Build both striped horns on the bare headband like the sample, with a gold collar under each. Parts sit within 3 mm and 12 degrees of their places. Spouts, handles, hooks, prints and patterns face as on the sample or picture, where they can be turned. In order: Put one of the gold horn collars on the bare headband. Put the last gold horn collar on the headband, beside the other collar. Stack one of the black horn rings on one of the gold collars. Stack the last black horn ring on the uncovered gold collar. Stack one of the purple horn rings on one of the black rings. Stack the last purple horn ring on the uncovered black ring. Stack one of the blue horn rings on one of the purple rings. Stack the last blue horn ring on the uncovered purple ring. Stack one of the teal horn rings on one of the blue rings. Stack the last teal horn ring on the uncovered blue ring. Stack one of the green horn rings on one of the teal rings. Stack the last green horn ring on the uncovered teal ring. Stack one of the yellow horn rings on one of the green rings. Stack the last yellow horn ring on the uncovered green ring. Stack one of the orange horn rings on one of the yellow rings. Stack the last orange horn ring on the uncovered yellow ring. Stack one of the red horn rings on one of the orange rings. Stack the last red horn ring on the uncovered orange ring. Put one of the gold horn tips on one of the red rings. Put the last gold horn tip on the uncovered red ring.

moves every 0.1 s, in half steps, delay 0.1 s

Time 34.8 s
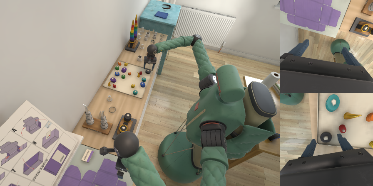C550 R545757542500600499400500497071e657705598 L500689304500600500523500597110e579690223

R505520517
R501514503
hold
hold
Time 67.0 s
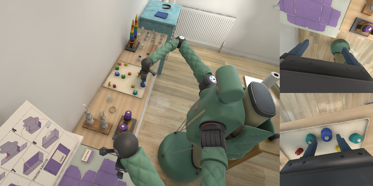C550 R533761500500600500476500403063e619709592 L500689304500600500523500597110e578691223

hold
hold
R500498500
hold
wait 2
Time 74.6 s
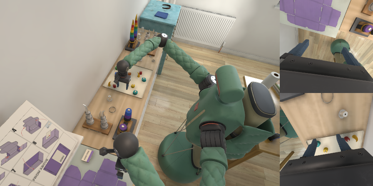C550 R487738462501600500404501528064e569687559 L500689304500600500523500597110e579690223

R471530621e536534541
R470530623e534528536
R470528625
R470528623
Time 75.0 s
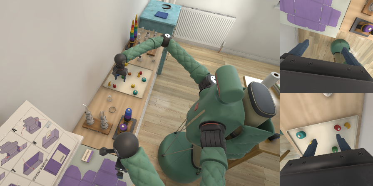C550 R481745489501600500404501528064e579693569 L500689304500600500523500597110e579691223

R471530621
R471532617
R473530605e511518510
R481528582
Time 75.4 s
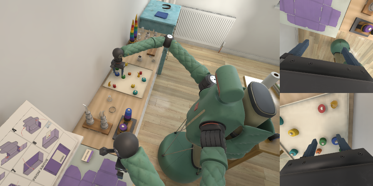C550 R474752515501600500404501528064e586699575 L500689304500600500523500597110e579691223

R486526561
R493526536
R499522515
R501514504
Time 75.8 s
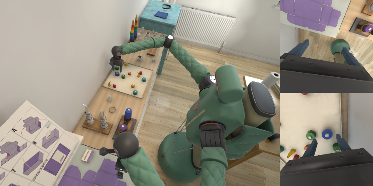C550 R471759528501600500404501528064e588701577 L500689304500600500523500597110e579691223

R502506501
hold
hold
hold
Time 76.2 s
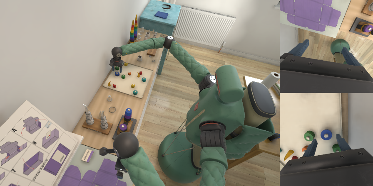C550 R471761529501600500404501528064e588702577 L500689304500600500523500597110e579691223

R502510501
R502526501
R502538501
R501538503
R502528501
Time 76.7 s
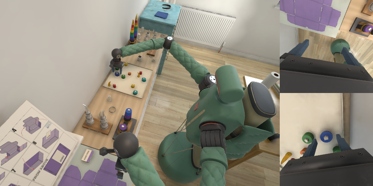C550 R471766529501600500404501528064e588705577 L500689304500600500523500597110e579691223

R502518501499500502460
R504506501499500502460
R503500503500500500460
R502498501500500500460
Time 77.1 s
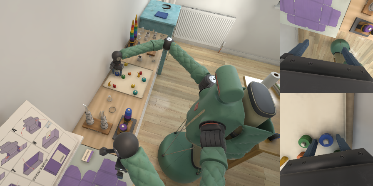C550 R471771529500600500404500528052e588707578 L500689304500600500523500597110e579691223

R502498501500500500490
R502498501500500500490
R502494501500500500490
R503480497
R504462489
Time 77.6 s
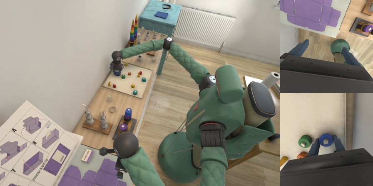C550 R471771529500600500404500528044e588707578 L500689304500600500523500597110e579691223

R509448458e480476484
R514444426
R519444401
R521448389
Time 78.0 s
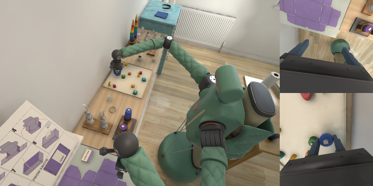C550 R472762520500600500404500528044e586702576 L500689304500600500523500597110e579691223

R522450385
R524452381e453476460
R523452378e449474454
R522454380e446472449
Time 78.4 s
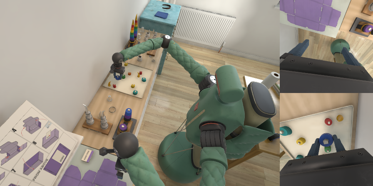C550 R476751495500600500404500528044e579697570 L500689304500600500523500597110e579691223

R523454383e447476447
R523454383e446474442
R521456382e446472438
R523454378
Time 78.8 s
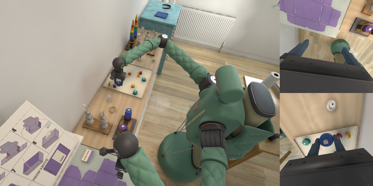C550 R480742470500600500404500528044e569690560 L500689304500600500523500597110e579691223

R525456379
R525458379
R522460380
R522462380e446476413
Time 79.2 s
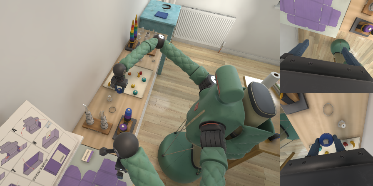C550 R484733443500600500404500528044e558683546 L500689304500600500523500597110e578690223

R523466378e452470410
R524468375
R523472377
R524478375
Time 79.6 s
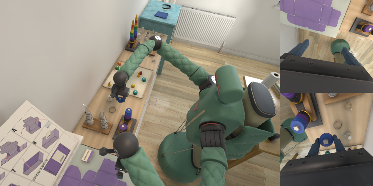C550 R487726417500600500404500528044e548676528 L500689304500600500523500597110e578690223

R523484377
R524492381
R523498389
R519504405e475496410
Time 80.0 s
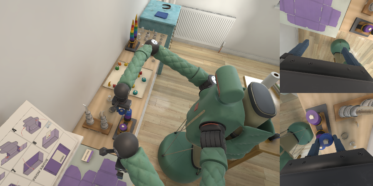C550 R491724390501600500404500528044e539673507 L500689304500600500523500597110e578690223

R514510431e480504431
R510516455
R507520479
R504518495
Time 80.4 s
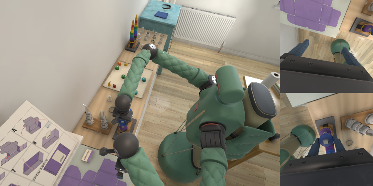C550 R494726374500600500404500528044e535672494 L500689304500600500523500597110e578690223

hold
R503500503
hold
R502498501
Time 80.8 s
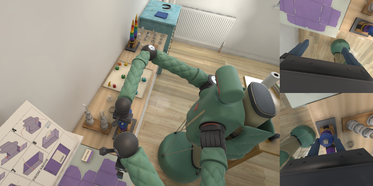C550 R494729373500600500404500528044e535674493 L500689304500600500523500597110e578690223

hold
R504504501
R503510503
R503514503
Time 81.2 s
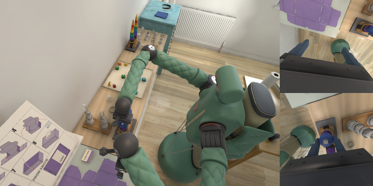C550 R494730373500600500404500528044e534674493 L500689304500600500523500597110e578690223

R502512501
R502512501
R502514501
R503516503
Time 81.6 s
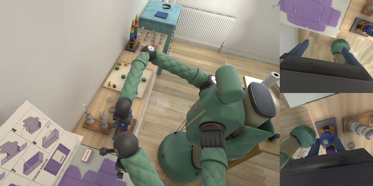C550 R494733373500600500404500528044e534676493 L500689304500600500523500597110e578690223

R503520503
R502518501
hold
R502506501
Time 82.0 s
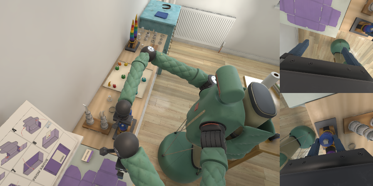C550 R494735373500600500404500528044e534677493 L500689304500600500523500597110e578690223

R501500503
R501498503
hold
hold
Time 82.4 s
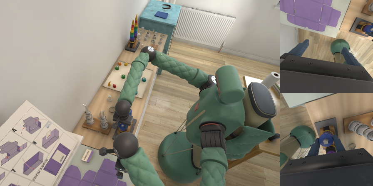C550 R494735373501600500404501528044e534677493 L500689304500600500523500597110e578690223

R502498501499500502516
hold
hold
hold
